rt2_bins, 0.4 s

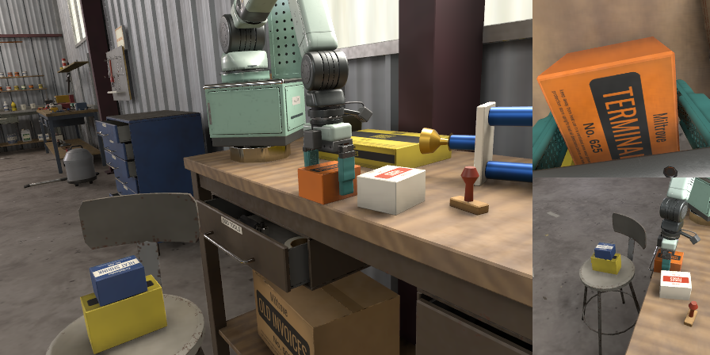R 395 318 906, 0 0 -100, 60 80 0, 94. Camera 1166 509 1122, -89 -38 -24, -37 92 -8

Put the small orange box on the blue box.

0 128 128 127 128 128 128 8
